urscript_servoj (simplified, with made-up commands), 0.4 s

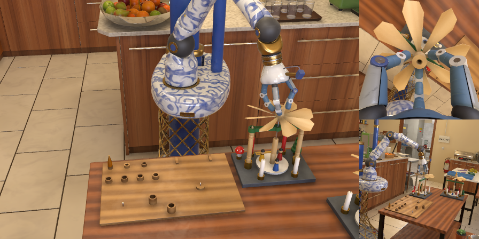R joints -56 25 -26 90 21 53 94, 486 346 248, 17 24 -96, 35 -92 -17, 39, tips 0 -27 147, 24 13 146, -24 13 146. Torso joints 523. Base. Camera 1608 121 901, -84 -7 -53, -8 100 0
servoj([-0.9747, 0.4322, -0.4488, 1.5648, 0.3602, 0.9248, 1.6360])
rq_move(185)
set_thumb([0.000, -0.027, 0.147])
set_index([0.024, 0.013, 0.146])
set_middle([-0.024, 0.013, 0.146])
set_torso([0.523])
set_base([0.000, 0.000, 0.0000])

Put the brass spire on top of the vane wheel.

servoj([-0.9632, 0.3764, -0.4710, 1.5288, 0.3378, 1.0115, 1.6700])
rq_move(172)
set_thumb([0.000, -0.031, 0.147])
set_index([0.027, 0.015, 0.146])
set_middle([-0.027, 0.015, 0.146])
